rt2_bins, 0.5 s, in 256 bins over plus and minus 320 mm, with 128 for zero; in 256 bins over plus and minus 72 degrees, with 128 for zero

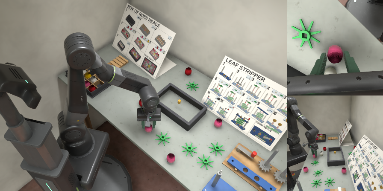R 193 -340 47, 0 0 -100, -26 97 0, 41. Base. Camera -513 -497 1151, 62 16 -77, 25 -97 0

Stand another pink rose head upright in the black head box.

0 132 134 148 128 128 128 174 128 128 128
